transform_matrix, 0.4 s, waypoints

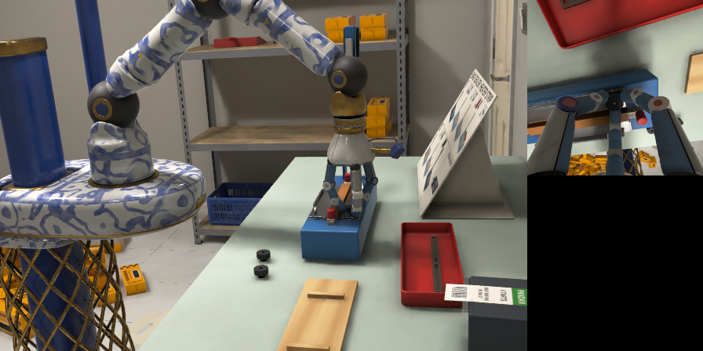R 593 -84 958, 0 0 -100, -66 -75 -1, 21, tips 0 -19 146, 16 8 146, -16 10 146. Base. Camera 763 -1236 1367, -28 92 -28, 96 27 -7
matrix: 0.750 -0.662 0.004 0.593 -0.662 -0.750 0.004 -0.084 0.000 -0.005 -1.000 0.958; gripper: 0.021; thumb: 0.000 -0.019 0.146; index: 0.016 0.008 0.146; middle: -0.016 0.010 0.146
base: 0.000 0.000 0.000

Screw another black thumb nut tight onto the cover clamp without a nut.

matrix: 0.414 -0.910 0.004 0.593 -0.910 -0.414 0.004 -0.084 -0.002 -0.005 -1.000 0.959; gripper: 0.005; thumb: 0.000 -0.006 0.140; index: -0.002 0.002 0.137; middle: -0.003 -0.004 0.137
